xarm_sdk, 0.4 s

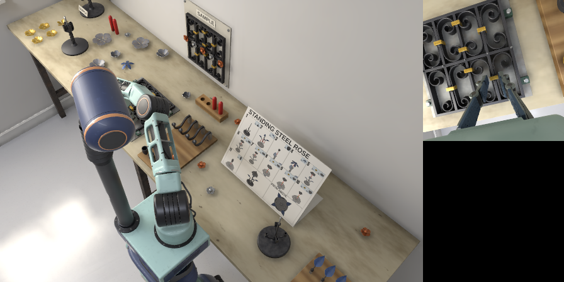R 268 636 46, 27 -1 -96, 0 -100 1, 29. Base. Camera -276 -530 1468, 41 45 -80, 74 -67 0
arm.set_servo_cartesian([267.7, 635.9, 45.6, 179.6, -15.7, -0.1])
arm.set_gripper_position(181)
base.move(0.0, 0.0, 0.0)

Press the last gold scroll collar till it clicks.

arm.set_servo_cartesian([272.6, 635.9, 49.1, 179.8, -2.3, -0.7])
arm.set_gripper_position(76)
base.move(0.1, 0.2, 0.0)
